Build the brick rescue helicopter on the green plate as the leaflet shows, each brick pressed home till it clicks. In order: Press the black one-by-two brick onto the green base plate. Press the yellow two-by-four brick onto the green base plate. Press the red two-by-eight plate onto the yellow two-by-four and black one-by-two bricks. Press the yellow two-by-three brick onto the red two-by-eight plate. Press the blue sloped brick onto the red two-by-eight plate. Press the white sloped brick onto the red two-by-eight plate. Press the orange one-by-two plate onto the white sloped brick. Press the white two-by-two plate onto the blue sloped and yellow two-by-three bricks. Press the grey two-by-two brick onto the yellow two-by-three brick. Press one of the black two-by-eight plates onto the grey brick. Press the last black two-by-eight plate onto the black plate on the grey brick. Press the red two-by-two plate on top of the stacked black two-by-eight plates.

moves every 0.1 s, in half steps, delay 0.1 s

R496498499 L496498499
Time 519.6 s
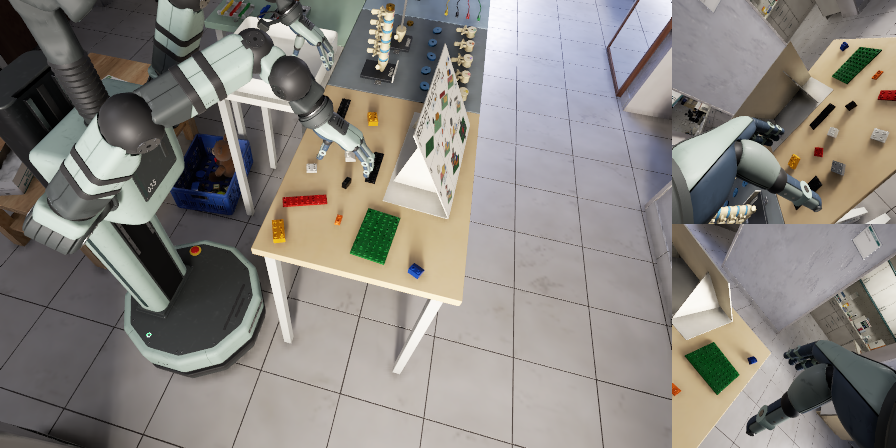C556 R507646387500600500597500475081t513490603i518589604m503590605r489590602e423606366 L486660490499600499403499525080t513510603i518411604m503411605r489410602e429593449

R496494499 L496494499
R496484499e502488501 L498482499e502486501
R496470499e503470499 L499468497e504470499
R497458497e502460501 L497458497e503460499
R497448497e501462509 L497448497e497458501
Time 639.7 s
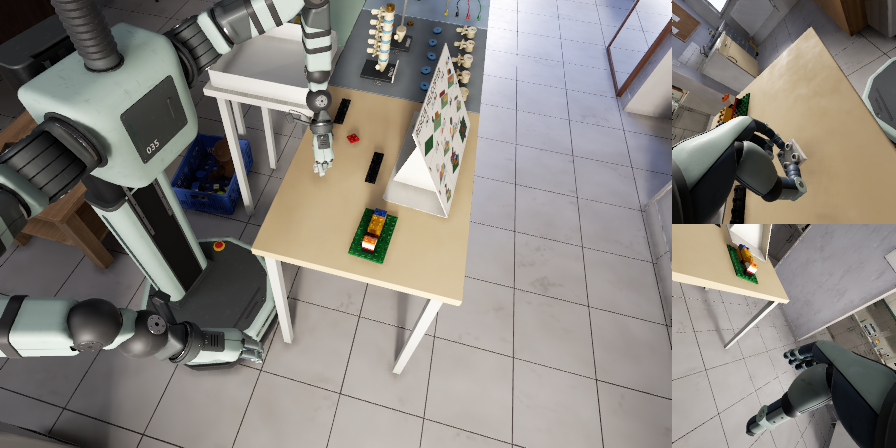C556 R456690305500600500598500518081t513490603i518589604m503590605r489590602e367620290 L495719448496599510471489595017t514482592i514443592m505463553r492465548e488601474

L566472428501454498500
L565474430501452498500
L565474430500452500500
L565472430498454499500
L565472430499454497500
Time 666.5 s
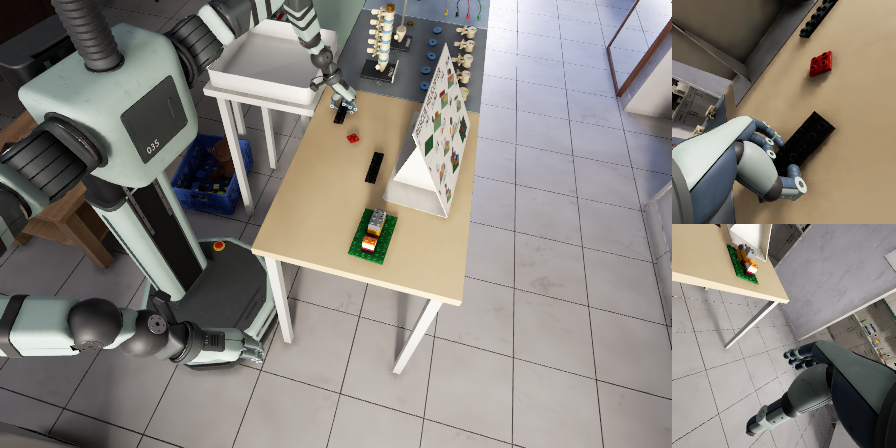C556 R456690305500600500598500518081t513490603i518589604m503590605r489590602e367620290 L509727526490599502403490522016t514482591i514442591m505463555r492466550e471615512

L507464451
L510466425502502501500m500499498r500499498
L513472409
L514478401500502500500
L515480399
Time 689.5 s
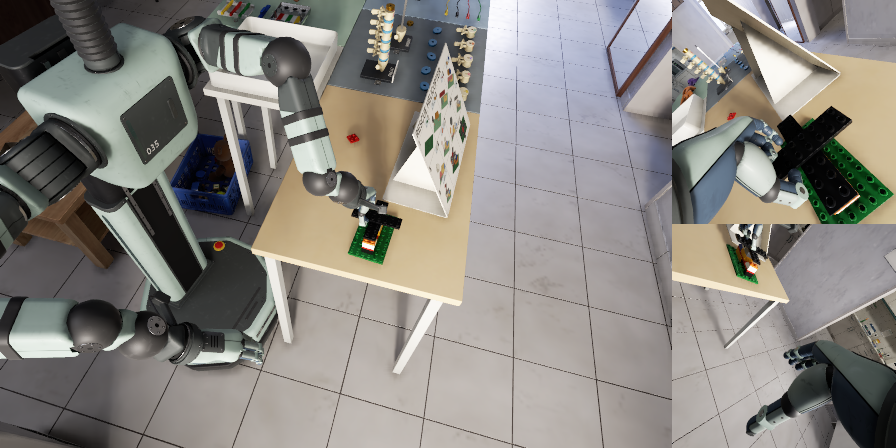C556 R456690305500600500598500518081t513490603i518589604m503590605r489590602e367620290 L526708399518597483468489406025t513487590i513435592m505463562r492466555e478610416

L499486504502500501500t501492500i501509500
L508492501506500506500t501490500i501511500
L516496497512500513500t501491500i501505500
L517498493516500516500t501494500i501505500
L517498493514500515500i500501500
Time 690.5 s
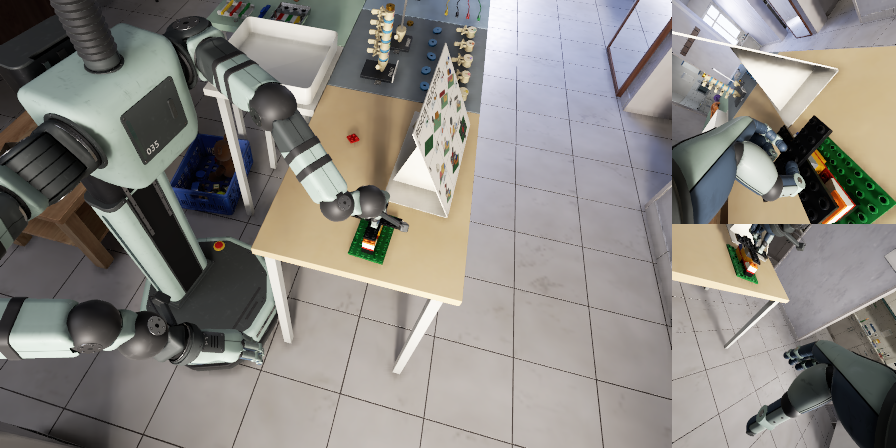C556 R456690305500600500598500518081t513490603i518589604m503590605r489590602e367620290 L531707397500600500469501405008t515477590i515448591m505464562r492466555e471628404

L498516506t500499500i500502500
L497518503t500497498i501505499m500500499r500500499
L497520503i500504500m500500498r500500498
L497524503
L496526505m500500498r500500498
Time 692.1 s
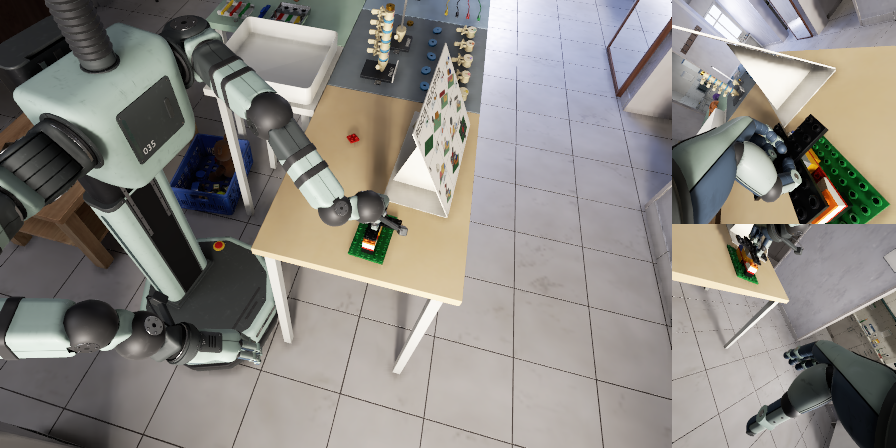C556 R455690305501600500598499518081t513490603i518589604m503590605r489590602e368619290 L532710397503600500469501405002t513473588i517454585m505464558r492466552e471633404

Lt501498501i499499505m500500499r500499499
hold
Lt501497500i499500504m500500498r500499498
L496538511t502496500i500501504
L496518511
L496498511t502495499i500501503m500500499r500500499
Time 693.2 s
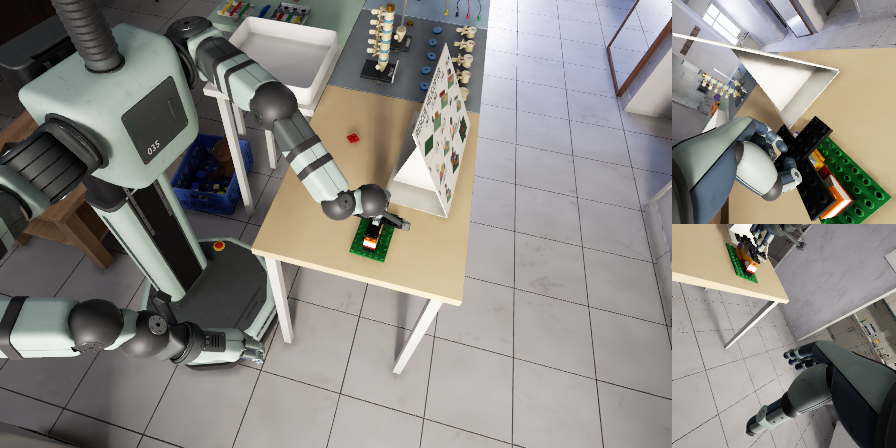C556 R456690305501600500598499518081t513490603i518589604m503590605r489590602e367620290 L531704398500600500468500405006t514474590i515447591m505464560r492466554e472624405

L492478565498514499500t499506500i499494500m500500502
L489492585497518501500t499509500i499491500
L487510595497522503500t499511500i499489500
L485520601497524503500t498510501i499490500
L484522600497524501500
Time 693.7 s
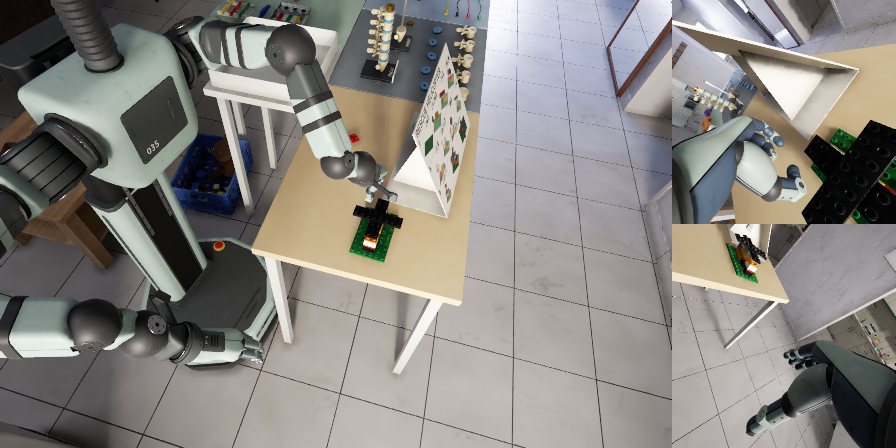C556 R456690305500600500598500518081t513490603i518589604m503590605r489590602e367620290 L529704420499600498452498412023t513485590i514435592m505464562r492466556e482604425

L484520598499522502500t499504500
L486522599499522504500
L486522599497524503500
L485522601497524503500
L486520599497524501500
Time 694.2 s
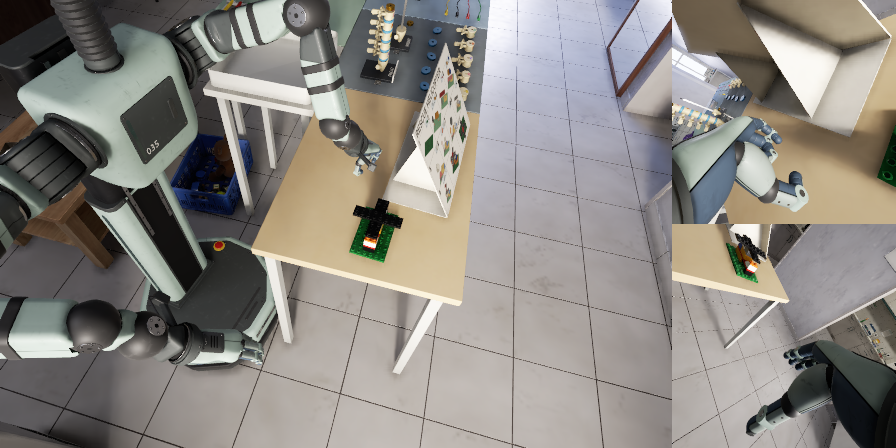C556 R456690305500600500598500518081t513490603i518589604m503590605r489590602e367620290 L525710446497600496434495425029t512489591i513432591m505464562r492466556e487598445

L488520600497524501500
L487522597499522504500
L487522597499522504500
L487520597497524503500
L487520595497524501500
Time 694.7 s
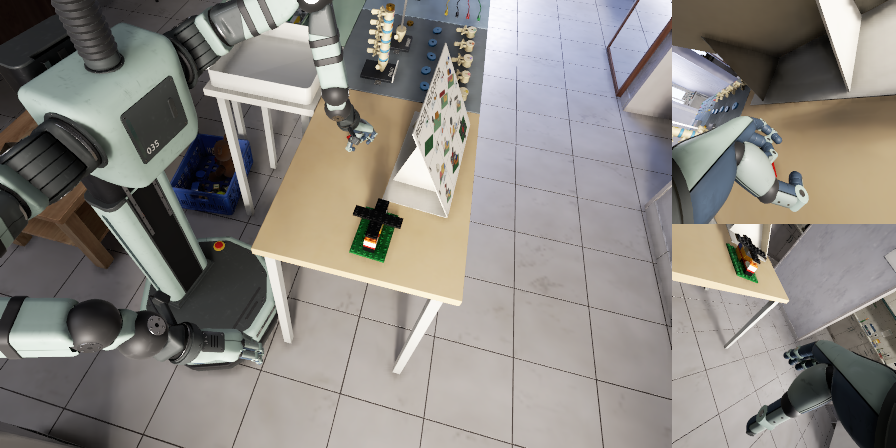C556 R456690305500600500598500518081t513490603i518589604m503590605r489590602e367620290 L522716472493600495419491442029t512489591i513432591m505464562r492466556e488598468

L487520591499522502500
L488518581499520502500
L492512559499514502500
L495506538499510502500
L498502518
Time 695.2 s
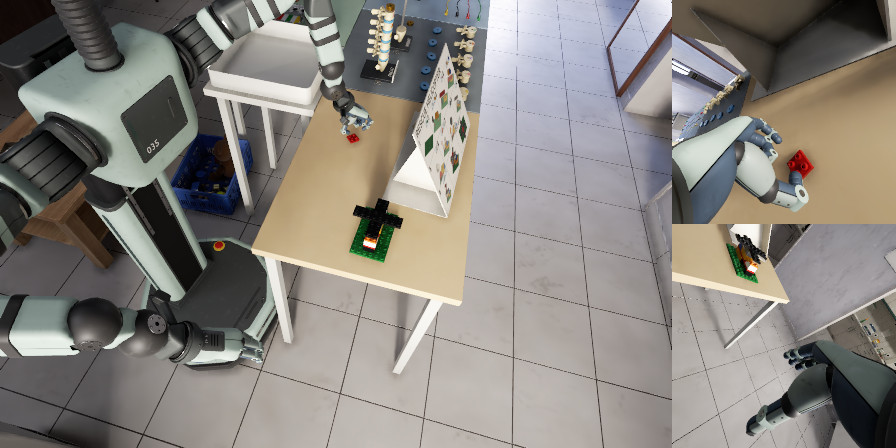C556 R456690305500600500598500518081t513490603i518589604m503590605r489590602e367620290 L519720491491599495411490455029t512489591i513432591m505464562r492466556e484601485

L498500506
hold
hold
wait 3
L499498497
hold
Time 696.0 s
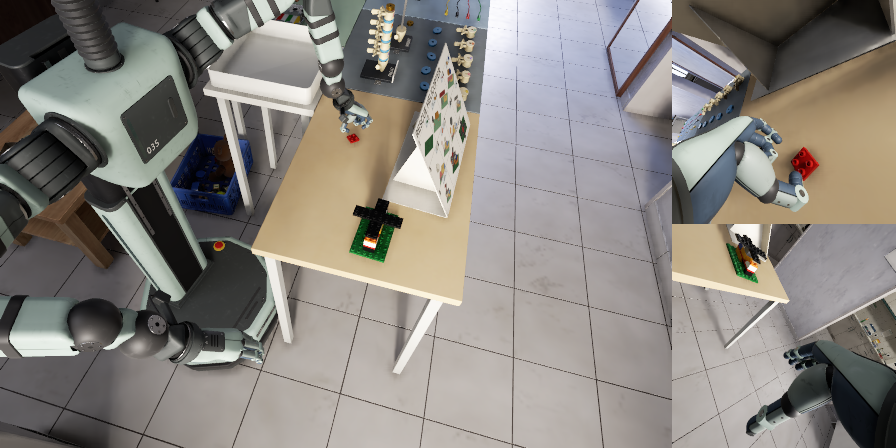C556 R456690305500600500598500518081t513490603i518589604m503590605r489590602e367620290 L519720492491599495411490456029t512489591i513432591m505464562r492466556e484601486

hold
hold
L497506501
L493516502500498500500
L493528502500496500500
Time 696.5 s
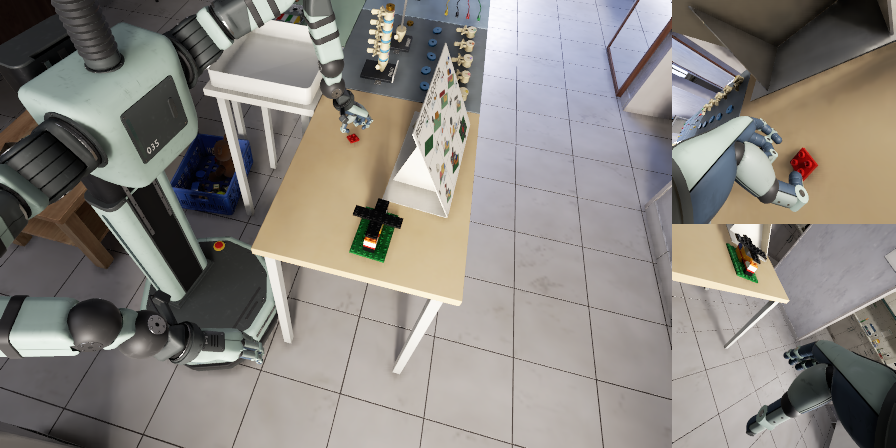C556 R456690305500600500598500518081t513490603i518589604m503590605r489590602e367620290 L519721492491599495411490456029t512489591i513432591m505464562r492466556e485602485

L492532504
L495522502500498500500
L497514501
L497508501
L497504501
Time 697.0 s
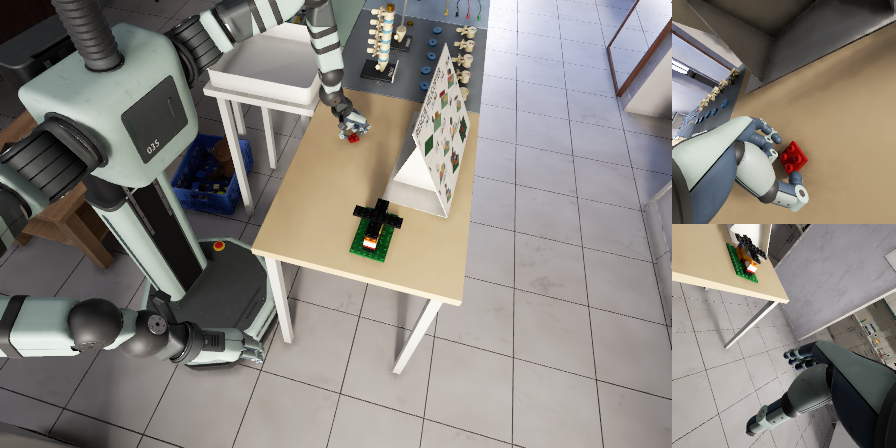C556 R456690305500600500598500518081t513490603i518589604m503590605r489590602e367620290 L518727492491599495412490454029t512489591i513432591m505464562r492466556e487607485

hold
L498500499
Lt501497500i500503500
Lt501495500i500505500
hold
Lt501496500i501505500
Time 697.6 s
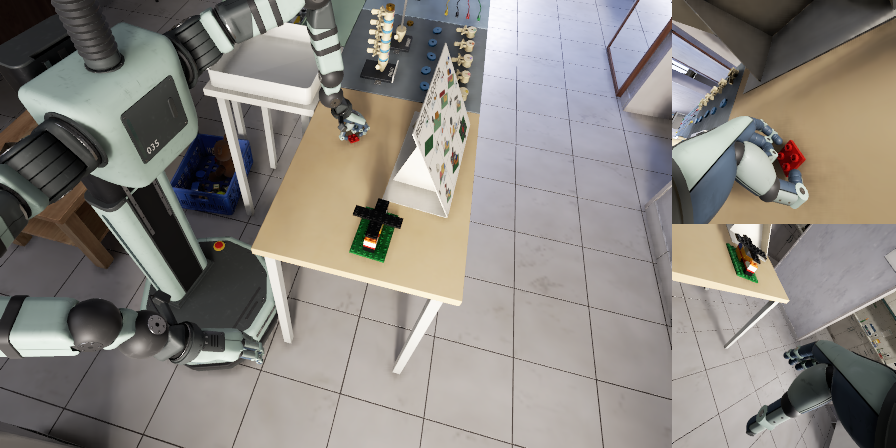C556 R456690305500600500598500518081t513490603i518589604m503590605r489590602e367620290 L518728492491599495412490454023t513486591i513436591m505464562r492466556e487608485

Li501505500
Li500505500
Lt500499500i500505500
Lt500498500i500505500
Lt500496500i500505500
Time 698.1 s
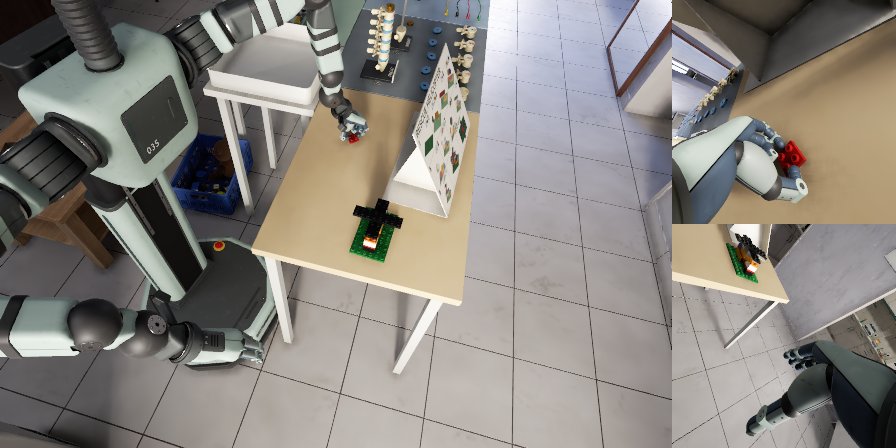C556 R456690305500600500598500518081t513490603i518589604m503590605r489590602e367620290 L518728492491599495412490454016t514483591i514443592m505464562r492466556e487608485

Lt501496500i501505500
Lt501496500i501505500
Lt501496500i501505500
L499500502t499498499i500502499
Lt500495498i501505497m500500498r500500498
Lt500493497i501507496m500500497
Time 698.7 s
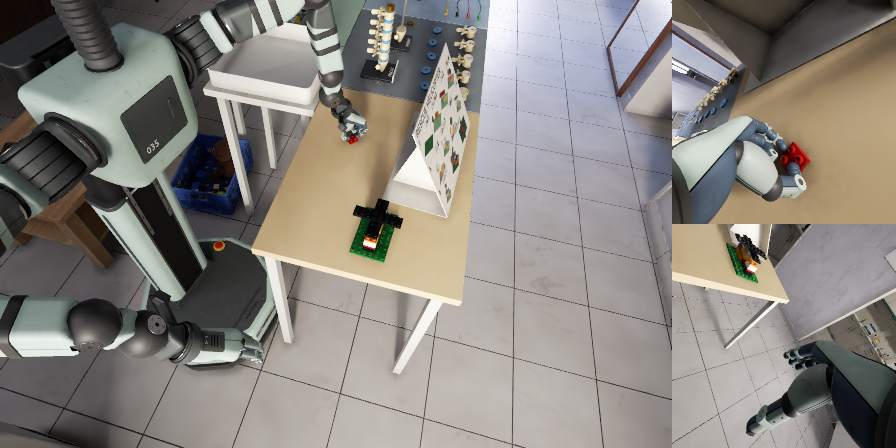C556 R456690305500600500598500518081t513490603i518589604m503590605r489590602e367620290 L518728492491599495412490454012t514479591i515446592m505464562r492466555e487608485

Lr500500497
Lt500492497i501510496m500500497
Lm500500497r500500498
Lr500500498
hold
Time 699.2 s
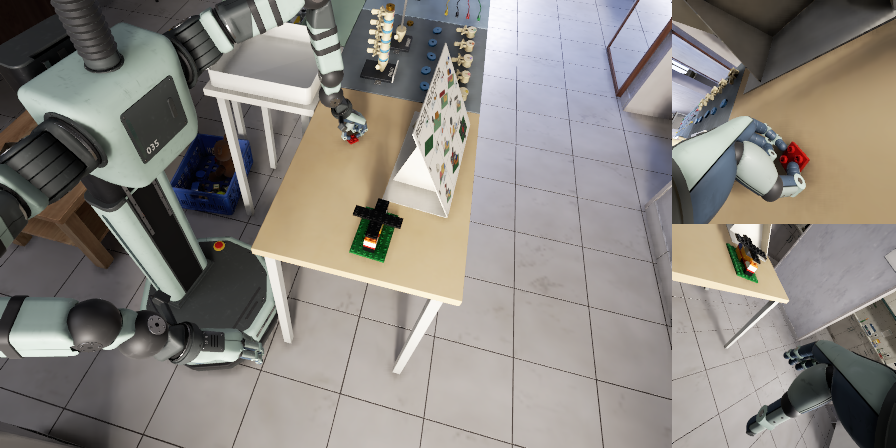C556 R456690305500600500598500518081t513490603i518589604m503590605r489590602e367620290 L518727492491599495412490454011t514479591i514446593m505464557r492466551e487608485

Lm500500497r500500498
Lt500496498i501505498m500500499r500500499
Lt500500499i500501500m500500501r500500501
Lt500501500i500499500
hold
Lt500502500i500498500
Li500498500
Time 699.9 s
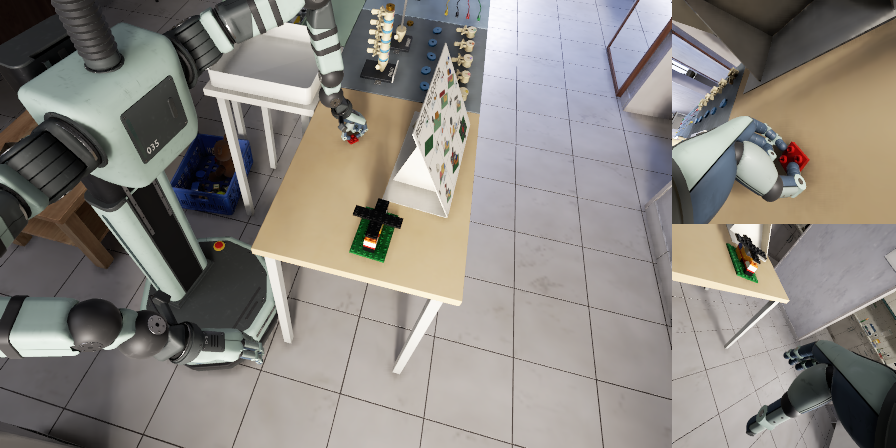C556 R456690305500600500598500518081t513490603i518589604m503590605r489590602e367620290 L518728492491599495412490454013t515480591i514445593m505464557r492466552e487608485

Lt499505500i499494500
Lt499508500i499491499m500500502r500500502
Lt498510500i499489499m500500504r500500503
Lt498507500i499491499
Lt499502499m500500503r500500502
hold
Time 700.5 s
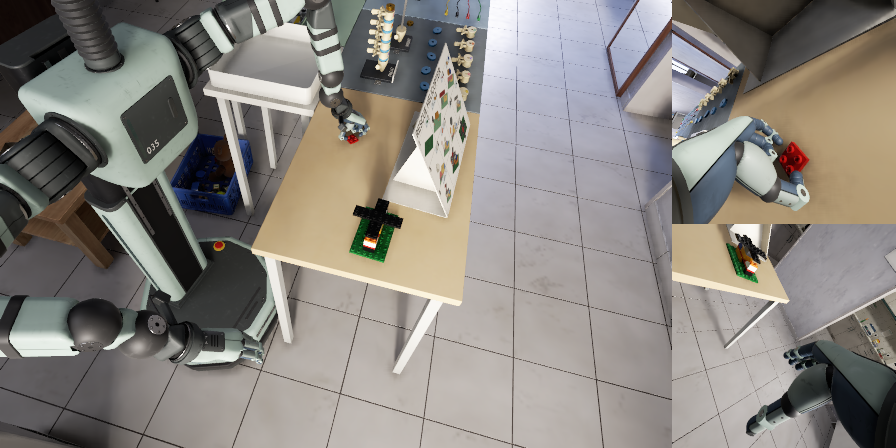C556 R456690305500600500598500518081t513490603i518589604m503590605r489590602e367620290 L518728492491599495412490454030t512491591i513433592m505464561r492466554e487608485

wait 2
Li500501500
hold
L498496499
L497490501
L497478501
L498468499
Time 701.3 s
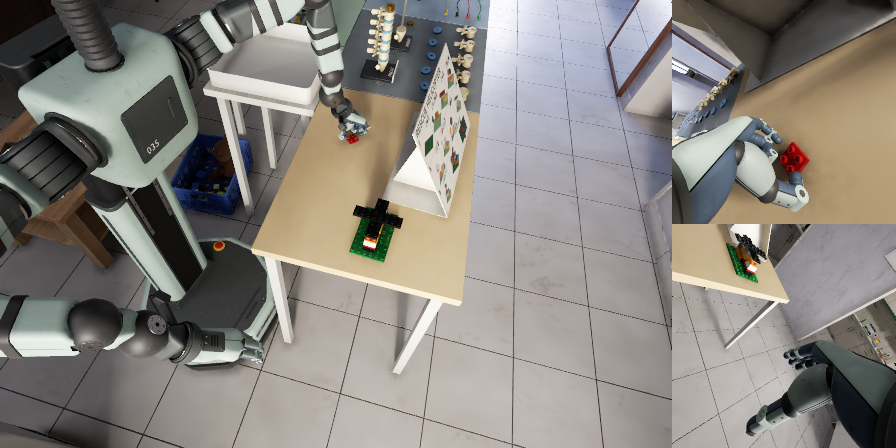C556 R456690305500600500598500518081t513490603i518589604m503590605r489590602e367620290 L518726492491599495412490454029t513489591i513432592m505464562r492466555e486606485

L497466501
L497474501
L497484501
hold
hold
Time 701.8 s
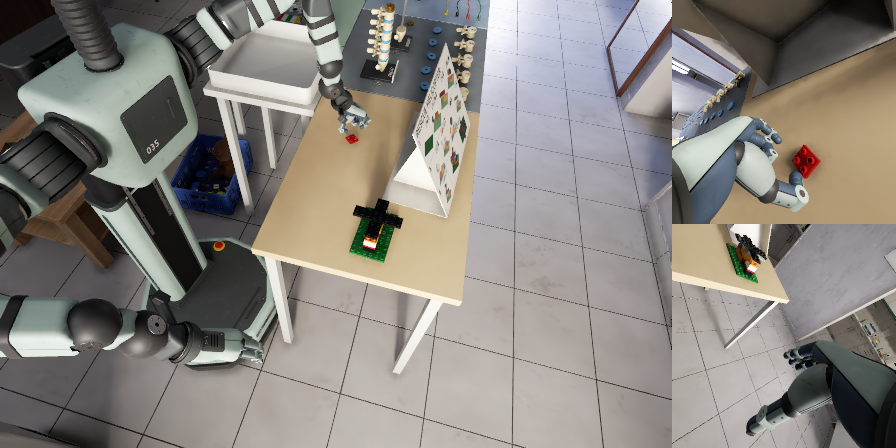C556 R456690305500600500598500518081t513490603i518589604m503590605r489590602e367620290 L518720492491599495412490454029t513489591i513432592m505464562r492466555e484600485

hold
L498504499498496499500
L496514499498490499500
L496524499500488500500
L496534501500488500500
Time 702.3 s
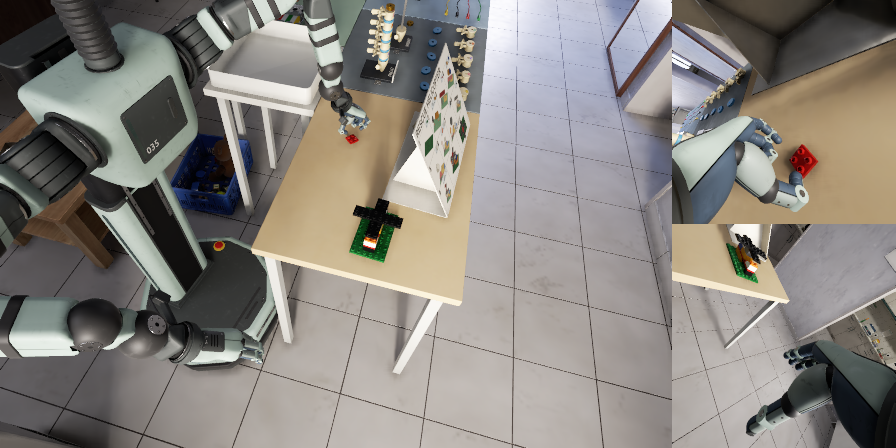C556 R456690305500600500598500518081t513490603i518589604m503590605r489590602e367620290 L518723492491599494415489449029t513489591i513432592m505464562r492466555e486603485

L496534501500490500500
L496524501
L498512499
hold
L498500499i500499500
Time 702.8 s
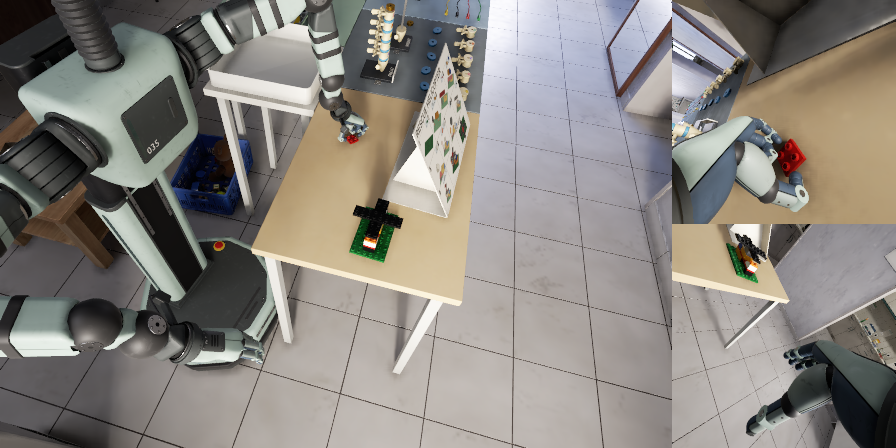C556 R456690305500600500598500518081t513490603i518589604m503590605r489590602e367620290 L517729492491599494417489445029t513489591i513432591m505464562r492466555e488609484

hold
Lt501497500i501504500
Lt501495500i501505500
hold
Lt500496500i500505500
Li500505500
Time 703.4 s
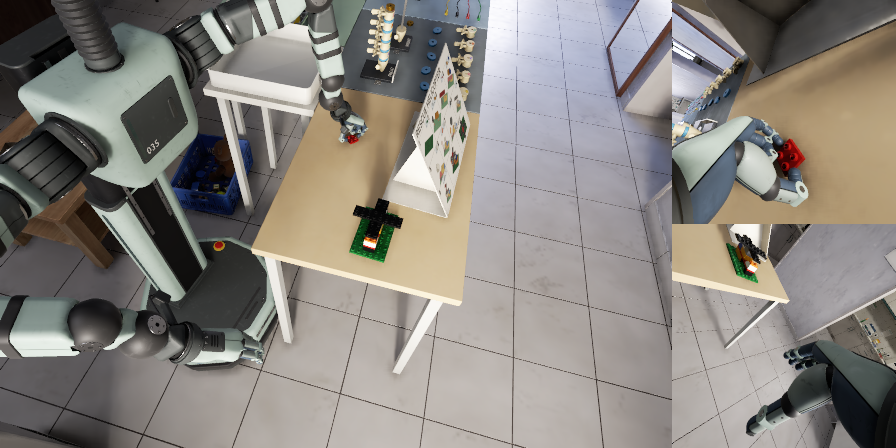C556 R456690305500600500598500518081t513490603i518589604m503590605r489590602e367620290 L517729492491599494417489445022t513485591i514437591m505464562r492466555e488609484

Lt500498500i500505500
Li501505500
Lt501498500i501505500
Lt501496500i501505500
Lt500499500i500501500
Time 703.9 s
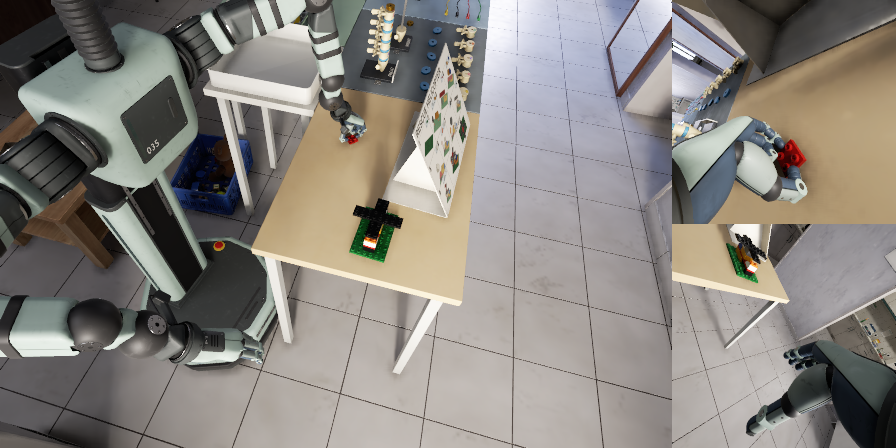C556 R456690305500600500598500518081t513490603i518589604m503590605r489590602e367620290 L517729492491599494417489445017t514483591i515443592m505464562r492466555e488609484

L497502501t500496498i500503498m500500499r500500499
Lt501493497i501506497m500500497r500500497
L499500502
Lt500494498m500500497
Lm500500497r500500498
Lr500500498
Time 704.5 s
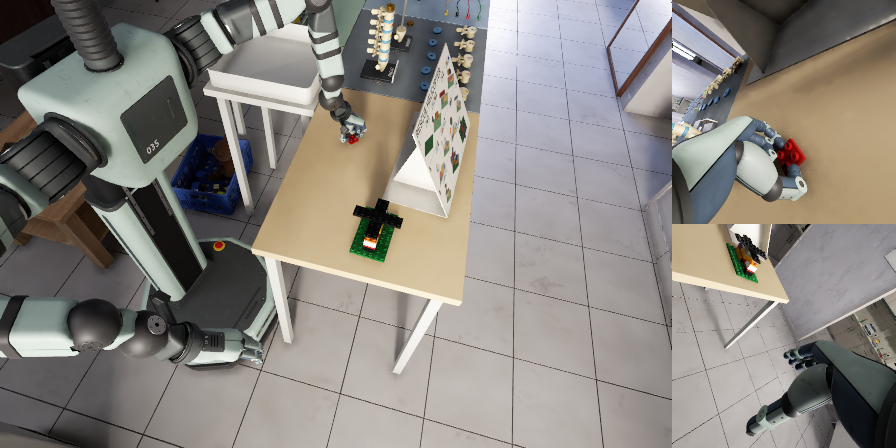C556 R456690305500600500598500518081t513490603i518589604m503590605r489590602e367620290 L517729492491599494417489445016t514482591i515442592m505464558r492466552e488609484

Lm500500497r500500498
hold
Li501508497m500500497r500500498
L497492501
L497480501
L502468484500496500500m500499499r500499498
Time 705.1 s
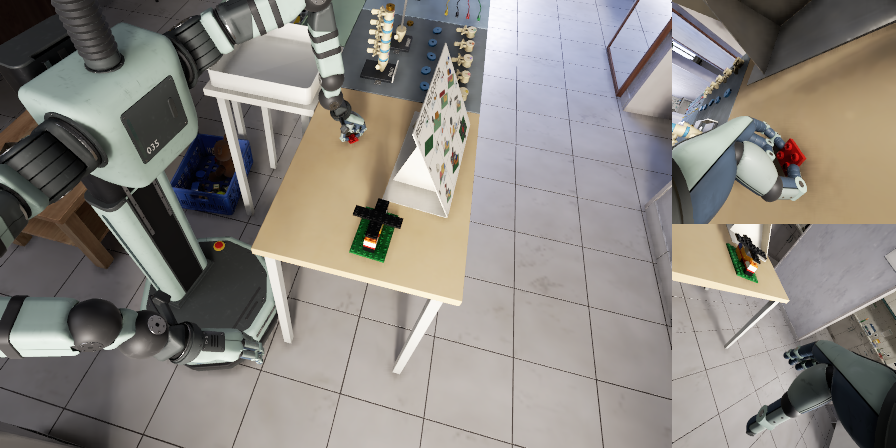C556 R456690305500600500598500518081t513490603i518589604m503590605r489590602e367620290 L517727492491599494417489445016t514482591i514442592m505464554r492466549e487607484

L503460455500490500500
L508460429500484500500
L511466410500482500500
L511472404502480501500m500499499r500499499
L511472404503480499500
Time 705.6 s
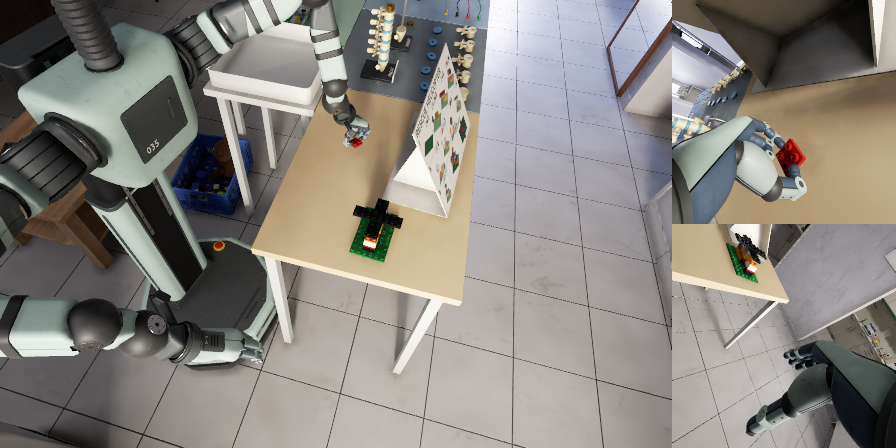C556 R456690305500600500598500518081t513490603i518589604m503590605r489590602e367620290 L520718472492599493426489434016t514482591i514442592m505463553r492465547e489600468

L513472403501480498500
L511472402498478499500
L513472403500478500500
L513472403500480500500
L513472403500480500500
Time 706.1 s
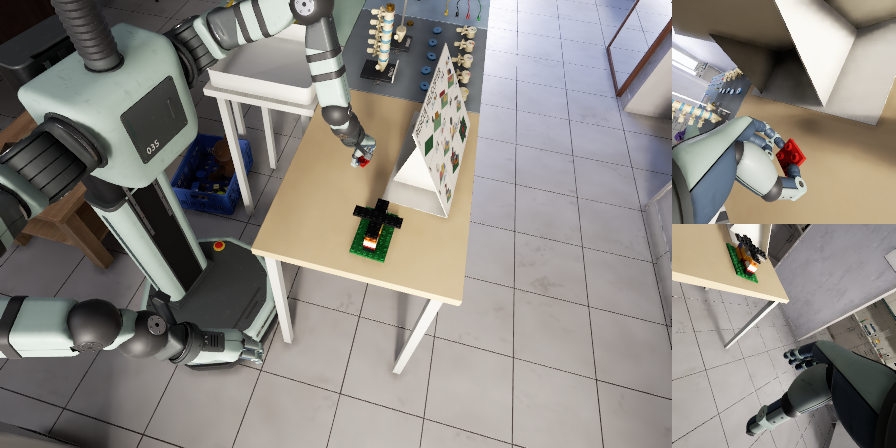C556 R456690305500600500598500518081t513490603i518589604m503590605r489590602e367620290 L524710444494599492440490421017t514482591i514442592m505462552r492464546e487599446

L513472403500480500500
L513474405500482500500
L513474405498480499500
L513472403498480499500
L513472403500480500500
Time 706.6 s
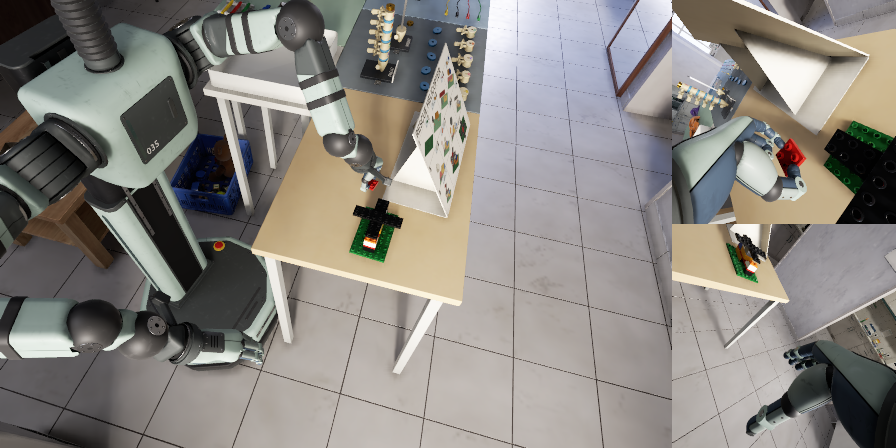C556 R456690305500600500598500518081t513490603i518589604m503590605r489590602e367620290 L528703417496599490457489411017t514482591i514442592m505462552r492464546e482602427

L512482407500482500500
L509498414500482500500
L506512434498486499500
L504522465
L503520492
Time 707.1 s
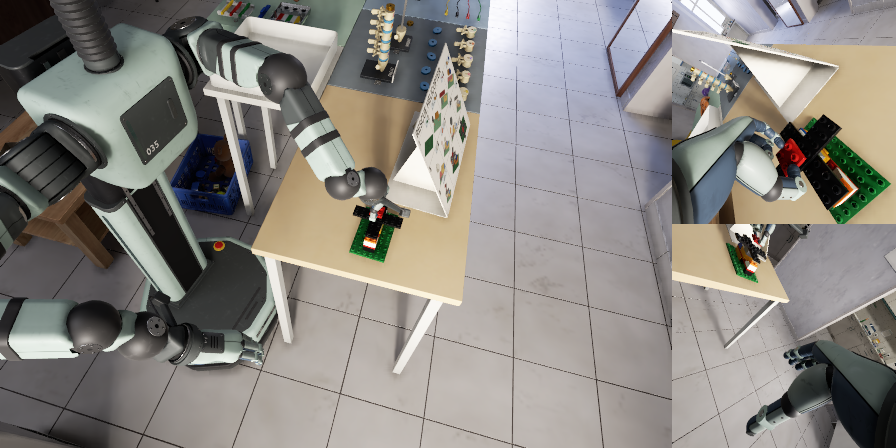C556 R456690305500600500598500518081t513490603i518589604m503590605r489590602e367620290 L530704397496599490469490405017t514482591i514442592m505462552r492464546e476618410

L501510504
hold
hold
hold
hold
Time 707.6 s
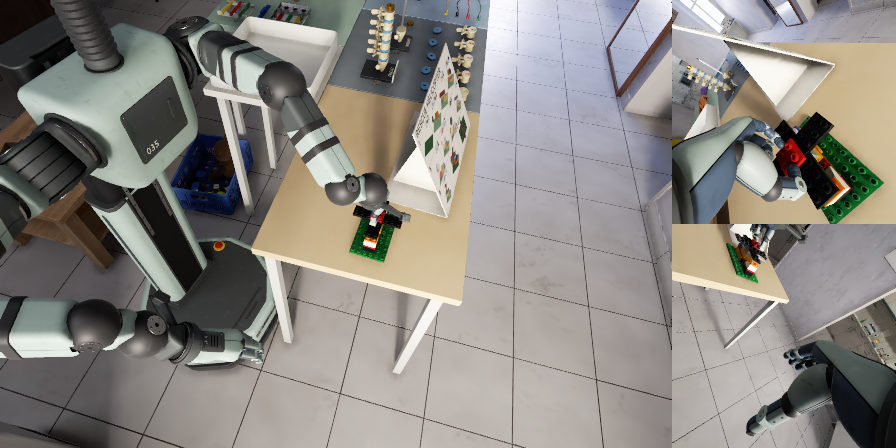C556 R456690305500600500598500518081t513490603i518589604m503590605r489590602e367620290 L530705397497599490469489405017t514482591i514442592m505462552r492464546e476619410

hold
L497498508
hold
hold
hold
L502502513499498502500
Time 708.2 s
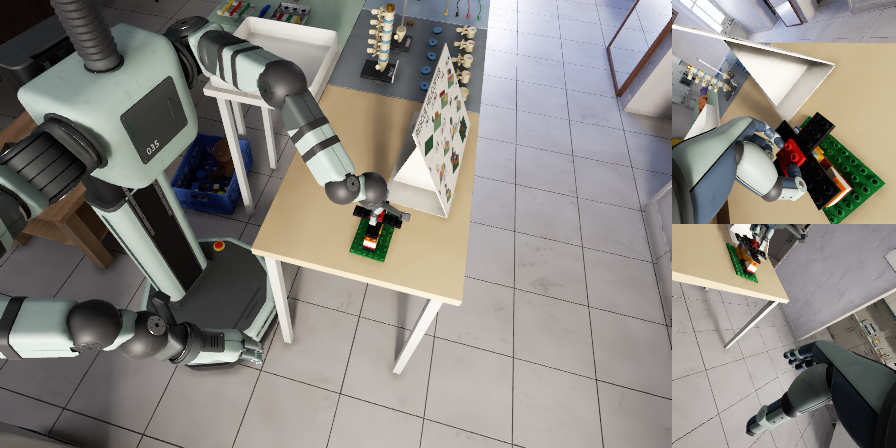C556 R456690305500600500598500518081t513490603i518589604m503590605r489590602e367620290 L530705397497599490469489406017t514482591i514442592m505462552r492464546e476618410

L505506523496496505500
L504506518
L501504509
hold
L497500503
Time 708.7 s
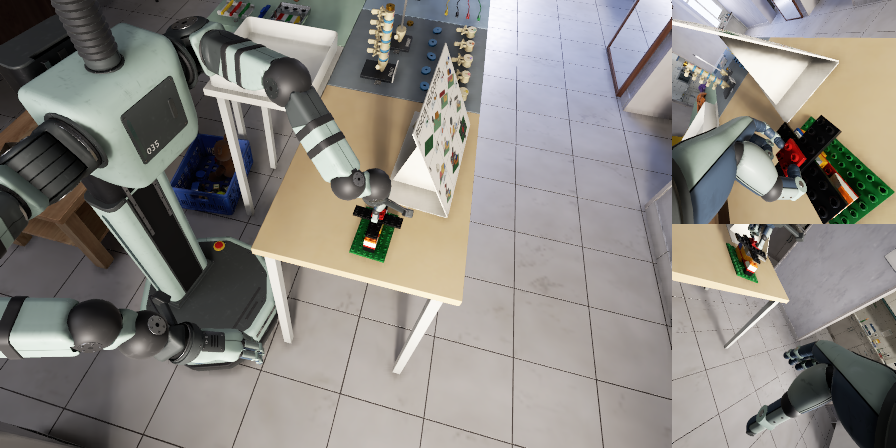C556 R456690305500600500598500518081t513490603i518589604m503590605r489590602e367620290 L531706400495599488471487405017t514482591i514442592m505462552r492464546e478619413

hold
hold
hold
L499500502
L498502499
L498502499
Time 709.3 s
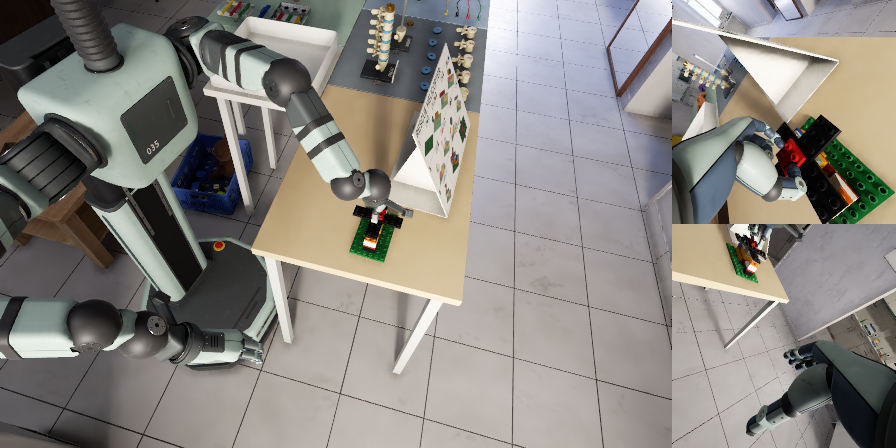C556 R456690305500600500598500518081t513490603i518589604m503590605r489590602e367620290 L531707400495599488471487405017t514482591i514442592m505462552r492464546e478619412

L497502501
L497504503
L497504503
hold
hold
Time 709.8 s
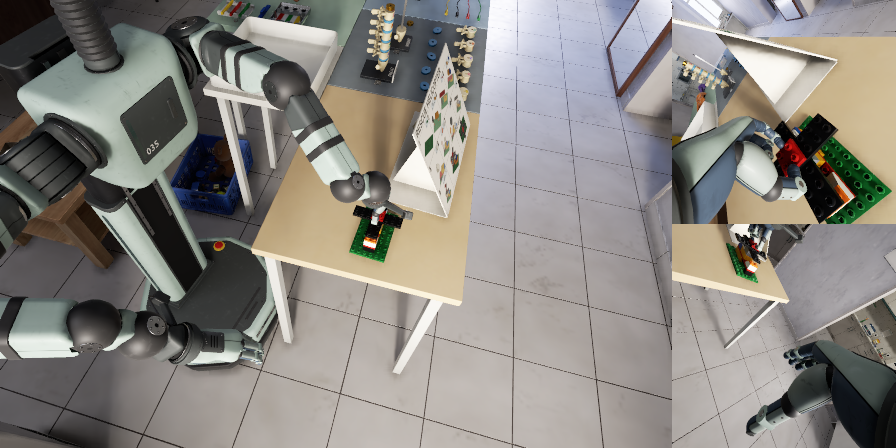C556 R456690305500600500598500518081t513490603i518589604m503590605r489590602e367620290 L531707399495599488471487405017t514482591i514442591m505462552r492464546e478620412

hold
L499504504
L498504506
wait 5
Lt499494497
hold
hold
Lt499497499i500504499
L498500506t501500500i500501500
Lt500501500i500499500
hold
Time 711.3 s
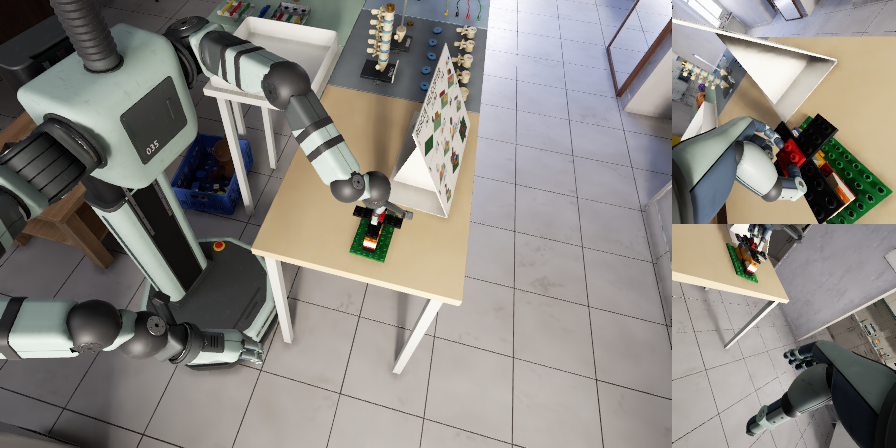C556 R456690305500600500598500518081t513490603i518589604m503590605r489590602e367620290 L531707400495599488471487405017t514482591i514442591m505462552r492464546e478620412

Lt500502500i500498500
Li500498500
Lt499506500i499495500
Li499494500m500501504r500501504
Lt499503499m500502506r500503505
Lt500500499m500500506r500503506
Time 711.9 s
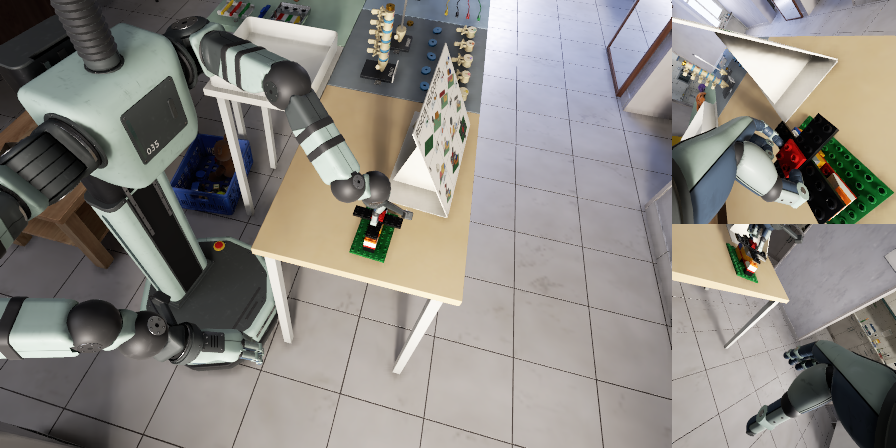C556 R456690305500600500598500518081t513490603i518589604m503590605r489590602e367620290 L531708400495599488471487405026t513488591i513435591m505463555r492465549e478620412

Lm500500505r500501505
Lt500499500m500500504r500500504
Lm500501503r500499503
Lm500500502
L497496503
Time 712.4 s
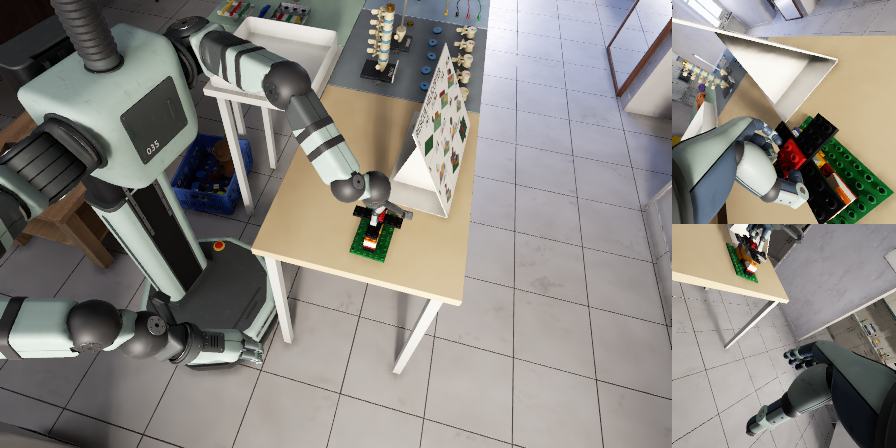C556 R456690305500600500598500518081t513490603i518589604m503590605r489590602e367620290 L531708400495599488471487405025t513487591i513435591m505464561r492466555e478620412

L497490503m500500501
L499484504t500497500i500503500
L499482504t501494500i501507500
L499486502503498499500t501490500i501510500
L499494502507498498500t501490500i501511500
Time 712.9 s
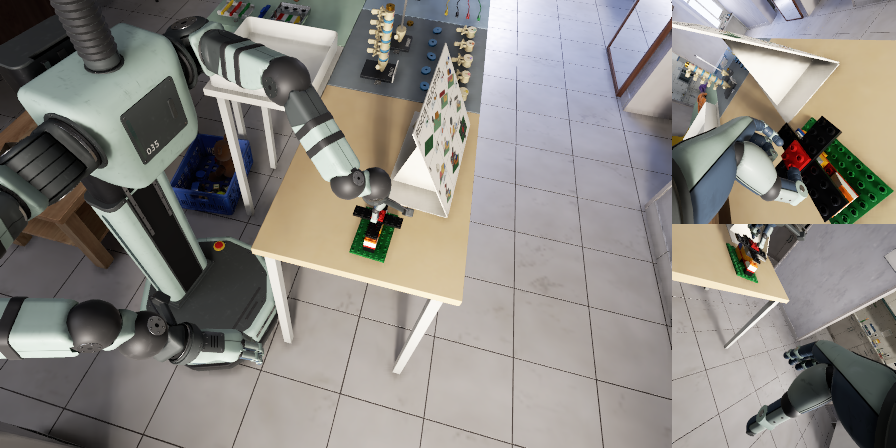C556 R456690305500600500598500518081t513490603i518589604m503590605r489590602e367620290 L531704400495599489472488405017t514482591i514440592m505463562r492466555e477618412

L500500500510500497500i501505500
L503498499510500495500t501495500i501504500
L500498500509500493500t500502500
L500498500509500493500t500502499i501506498m500500499r500500499
L499504502508500496500t500503500i500501500m499500500r499500500
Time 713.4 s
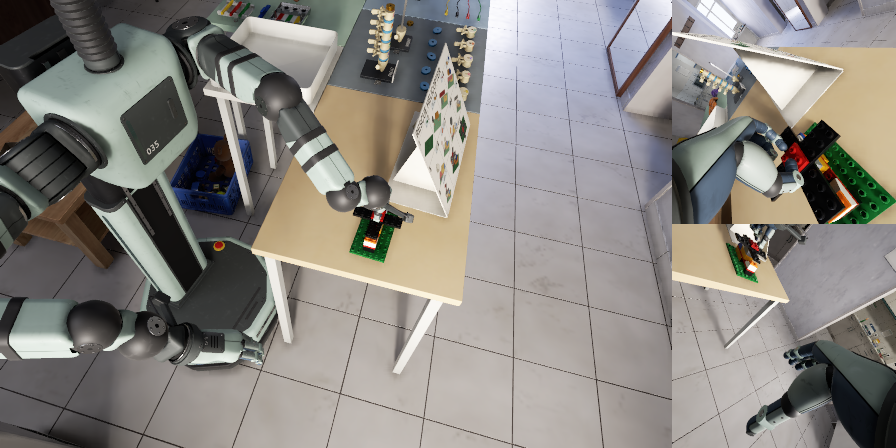C556 R456690305500600500598500518081t513490603i518589604m503590605r489590602e367620290 L532704399500600499472498404008t514476591i515448591m505464562r492466555e473625406

L497510501t500498500m499500500r500500501
L497514503t501498499i500501500m500500501r500500501
L499514504t501494498i501506498m501500498r500500498
L499516504t501495498i501505498m501500497
L498518506t500497499i500502499
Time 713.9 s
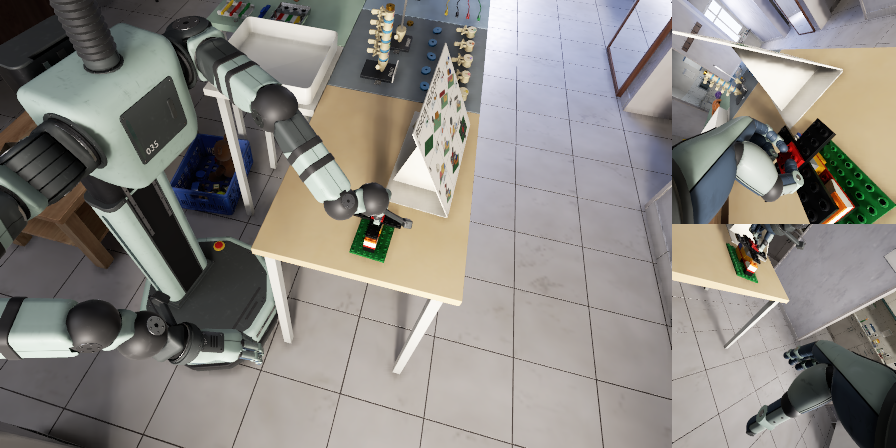C556 R455690305500600500598499518081t513490603i518589604m503590605r489590602e367620290 L532707398501600500471500404003t514474589i516453589m505464561r491466554e472629405

L497520508i499500501m500500498r500500498
L497524508i499499502m500500498r500500498
L497528509m500500498
L497530509t501500501m500500498r500499498
L499532510
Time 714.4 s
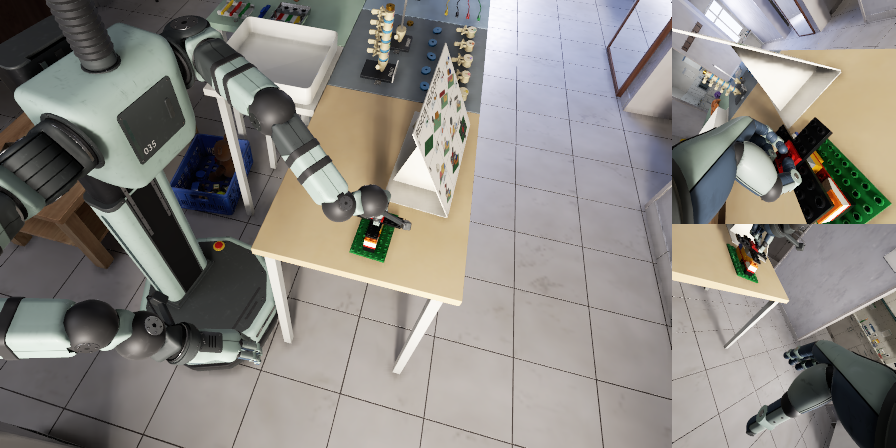C556 R455690305501600500598499518081t513490603i518589604m503590605r489590602e368619290 L532708398502600500471501404002t514473588i516454588m506463558r491466551e472631405

L499530510m500500498r500499498
hold
hold
L499512510
L499496510
L499488510t501501502i499497503m500500502r500500502
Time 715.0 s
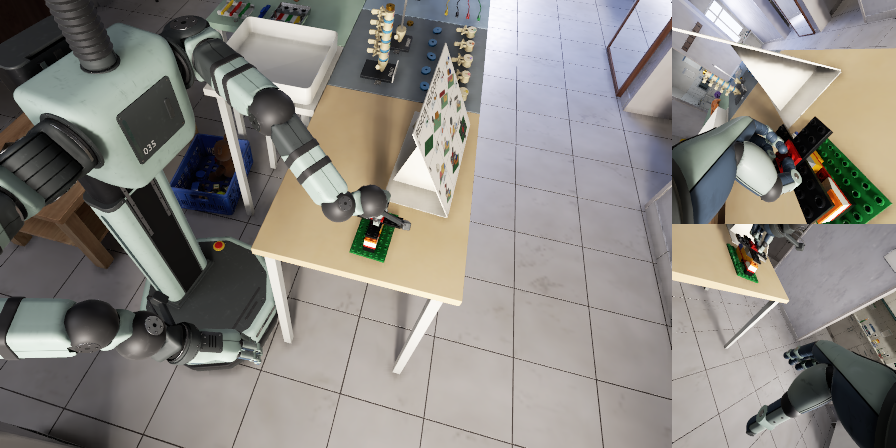C556 R455690305500600500598500518081t513490603i518589604m503590605r489590602e368619290 L532707398501600500471500404002t514473588i516454588m506463556r491465550e472629405

L495482509t501503501i499493502r500501504
L492474510500504500500t500504501i499492501m500500506r500501505
L494470517500510500500t500500501i499496501r500501504
L496474535500524500500t499502501i499495501
L499480551502538501500t499505500i499494500
